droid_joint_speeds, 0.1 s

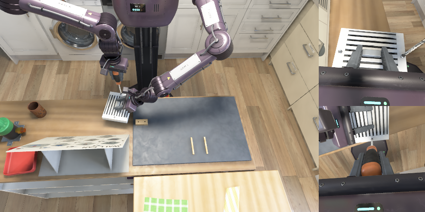R joints 112 41 -116 133 -71 4 12, 334 -143 241, 0 -1 -100, -23 -97 1, 29. L joints 77 13 -122 83 -10 17 -117, 401 -155 103, -16 -76 -63, -98 21 0, 39. Torso joints 897. Base. Camera 916 -11 1000, -48 6 -87, 6 100 4

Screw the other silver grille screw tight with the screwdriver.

[-0.10, 0.07, 0.09, 0.03, -0.07, -0.07, 2.07, 1.00, 0.00, 0.00, 0.00, -0.01, 0.00, 0.00, 0.00, 0.73, 0.002, 0.000, 0.000, 0.00]
